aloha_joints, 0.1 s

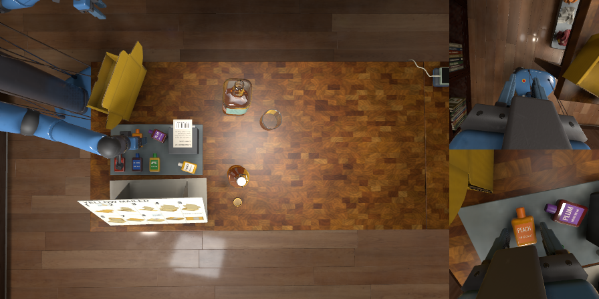R joints 15 6 98 10 -100 -105, 478 -287 28, 10 15 -98, 99 2 10, 65. L joints 1 -15 136 1 -110 -1, 360 219 122, 20 -1 -98, 0 -100 1, 35. Torso joints 802. Base. Camera 845 -337 1175, 1 2 -100, 100 2 1
[0.022, -0.253, 2.378, 0.011, -1.922, -0.018, 0.37, 0.270, 0.101, 1.708, 0.174, -1.753, -1.828, 0.69, 0.802, 0.000, 0.000, 0.000]

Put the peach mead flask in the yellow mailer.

[0.021, -0.253, 2.378, 0.011, -1.922, -0.018, 0.37, 0.270, 0.102, 1.708, 0.174, -1.753, -1.828, 0.40, 0.802, 0.000, 0.000, 0.000]
